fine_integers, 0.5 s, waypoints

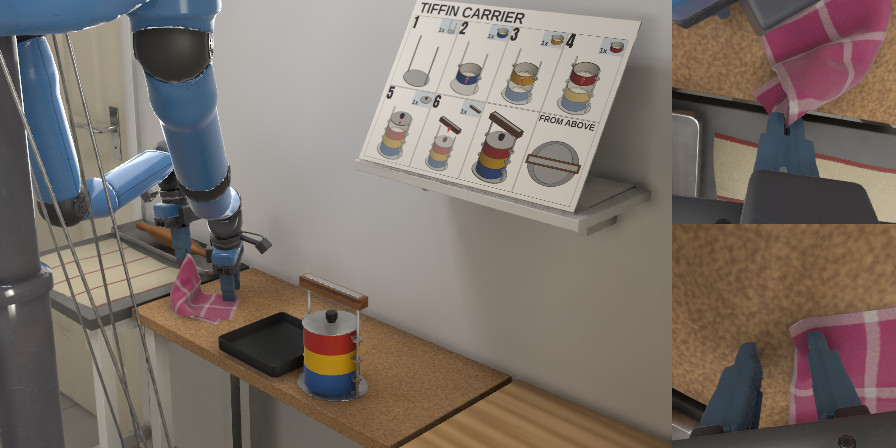R 502 167 19, 16 11 -98, -80 -57 -19, 36. L 452 269 92, -1 -14 -99, -100 5 0, 2. Base. Camera -792 -1335 876, 69 64 -34, 68 -74 0
50154,16693,1902,-26340,13612,-1323,3614,45241,26851,9161,20913,-22028,1495,231,0,0,0

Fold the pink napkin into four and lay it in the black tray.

48546,15487,1502,-27148,14075,-673,3610,45295,26925,9176,20909,-22017,1479,0,3,2,-3
